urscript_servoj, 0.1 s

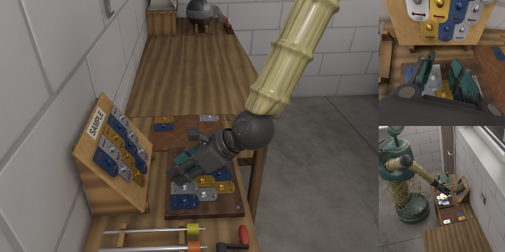R joints 129 21 20 125 13 37 136, 740 -128 77, 69 20 -69, 28 -96 0, 40. Torso joints 620. Base. Camera 405 281 571, 49 -66 -57, -81 -58 -2
servoj([2.2529, 0.3695, 0.3557, 2.1778, 0.2210, 0.6378, 2.3761])
rq_move(164)
set_torso([0.620])
set_base([0.000, 0.000, 0.0000])

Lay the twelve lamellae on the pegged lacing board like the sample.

servoj([2.2698, 0.4023, 0.3281, 2.1134, 0.2119, 0.5478, 2.3484])
set_torso([0.619])
set_base([0.000, 0.000, 0.0001])
